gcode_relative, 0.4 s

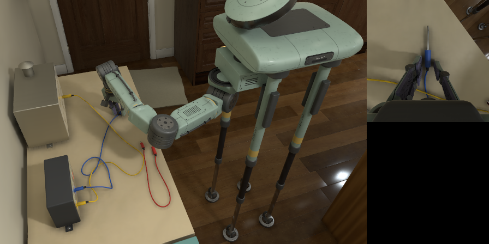R 630 -200 883, -12 -11 -99, -70 72 0, 28. Base. Camera 780 910 1859, -28 -67 -69, -93 36 3

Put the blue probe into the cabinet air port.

G91 G1 X0.3 Y0.2 Z-2.9 A0.0 B0.0 C0.0 S0.0
